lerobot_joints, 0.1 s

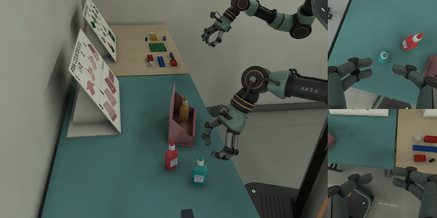R joints -5 27 121 39 -75 77, 501 -250 1026, 54 30 -78, 48 -88 -1, 36, tips 0 -27 129, 12 26 131, -12 26 130. L joints -21 57 117 28 -69 150, 427 468 972, 40 25 -88, 53 -85 0, 36, tips 0 27 129, 12 -26 131, -12 -26 131. Torso joints 852. Base. Camera 445 1146 1525, 15 -83 -53, -98 -20 3
{"right_j1.pos": -4.8, "right_j2.pos": 26.7, "right_j3.pos": 120.5, "right_j4.pos": 38.5, "right_j5.pos": -75.0, "right_j6.pos": 76.6, "right_grip.pos": 28, "right_thumb_x.pos": 0.0, "right_thumb_y.pos": -26.8, "right_thumb_z.pos": 129.1, "right_index_x.pos": 11.5, "right_index_y.pos": 25.9, "right_index_z.pos": 130.6, "right_middle_x.pos": -11.5, "right_middle_y.pos": 26.2, "right_middle_z.pos": 130.3, "left_j1.pos": -21.4, "left_j2.pos": 57.1, "left_j3.pos": 116.9, "left_j4.pos": 27.6, "left_j5.pos": -69.1, "left_j6.pos": 149.8, "left_grip.pos": 28, "left_thumb_x.pos": 0.0, "left_thumb_y.pos": 27.0, "left_thumb_z.pos": 129.3, "left_index_x.pos": 11.5, "left_index_y.pos": -25.8, "left_index_z.pos": 130.9, "left_middle_x.pos": -11.5, "left_middle_y.pos": -25.6, "left_middle_z.pos": 130.7, "t1.pos": 852.3, "forward.pos": 0.0, "left.pos": 0.0, "turn_left.pos": 0.0}

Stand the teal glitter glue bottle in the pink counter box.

{"right_j1.pos": -4.7, "right_j2.pos": 26.7, "right_j3.pos": 120.5, "right_j4.pos": 38.5, "right_j5.pos": -75.0, "right_j6.pos": 76.6, "right_grip.pos": 29, "right_thumb_x.pos": 0.0, "right_thumb_y.pos": -26.4, "right_thumb_z.pos": 129.1, "right_index_x.pos": 11.5, "right_index_y.pos": 25.6, "right_index_z.pos": 130.4, "right_middle_x.pos": -11.5, "right_middle_y.pos": 25.5, "right_middle_z.pos": 130.3, "left_j1.pos": -19.9, "left_j2.pos": 53.5, "left_j3.pos": 115.2, "left_j4.pos": 25.9, "left_j5.pos": -69.6, "left_j6.pos": 146.9, "left_grip.pos": 28, "left_thumb_x.pos": 0.0, "left_thumb_y.pos": 26.9, "left_thumb_z.pos": 129.3, "left_index_x.pos": 11.5, "left_index_y.pos": -25.9, "left_index_z.pos": 130.8, "left_middle_x.pos": -11.5, "left_middle_y.pos": -25.4, "left_middle_z.pos": 130.5, "t1.pos": 852.2, "forward.pos": 0.0, "left.pos": 0.0, "turn_left.pos": 0.0}
